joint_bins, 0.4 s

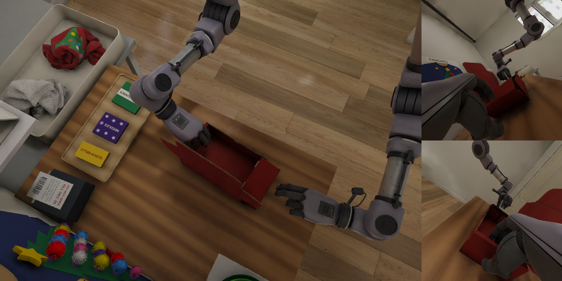R joints 8 -8 97 43 -97 -77, 428 -71 54, 1 23 -97, 6 97 23, 32, tips 15 23 124, 22 69 126, 5 70 125, -11 40 66, -27 38 60. L joints 12 27 69 108 -86 -97, 448 239 61, 15 -68 -72, -15 70 -69, 51, tips 15 -14 124, 23 -80 125, 5 -80 125, -11 -40 66, -27 -37 59. Torso joints 630. Base. Camera 657 148 890, -27 -21 -94, -53 85 -3

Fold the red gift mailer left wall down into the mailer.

128 128 127 128 129 127 85 128 128 128 128 128 128 128 128 128 128 128 128 128 128 128 128 128 128 128 128 128 136 128 128 128 128 128 128 128 128 128 128 128 128 128 128 128 128 128 128 128
